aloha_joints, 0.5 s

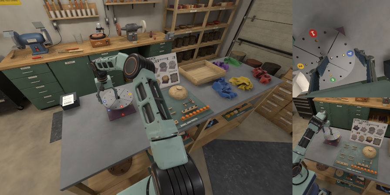R joints 12 62 40 61 -38 69 -154, 673 81 119, 1 0 -100, 1 100 0, 98. Torso joints 455. Base. Camera -5 99 716, 66 -31 -68, -43 -90 0
[0.202, 1.078, 0.703, 1.058, -0.661, 1.204, -2.681, 0.71, 0.455, 0.000, 0.000, 0.000]

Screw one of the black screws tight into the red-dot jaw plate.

[0.202, 1.072, 0.705, 1.055, -0.658, 1.212, -2.682, 0.82, 0.455, 0.000, 0.000, 0.000]
